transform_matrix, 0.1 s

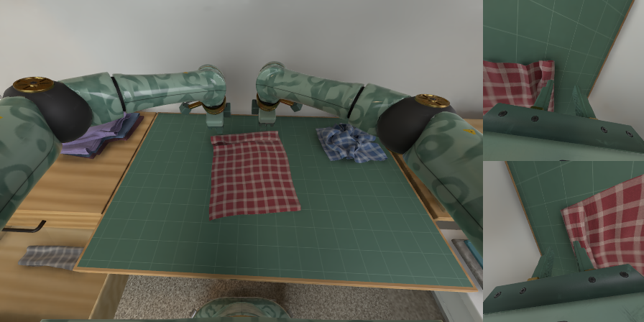R 688 -75 862, 38 1 -93, -93 0 -38, 38. L 675 79 861, 38 0 -93, 93 0 38, 38. Base. Head 0 52. Camera 178 0 1281, 62 0 -78, 0 -100 0
right matrix: 0.000 -0.926 0.378 0.688 -1.000 0.003 0.007 -0.075 -0.007 -0.378 -0.926 0.862; gripper: 0.038
left matrix: 0.005 0.925 0.379 0.675 1.000 -0.004 -0.002 0.079 0.000 0.379 -0.925 0.861; gripper: 0.038
base: 0.000 0.000 0.000
head: 0.002 0.901

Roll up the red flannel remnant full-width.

left matrix: 0.005 0.925 0.379 0.674 1.000 -0.005 -0.002 0.078 0.000 0.379 -0.925 0.861
base: 0.012 -0.001 0.005
head: 0.002 0.902
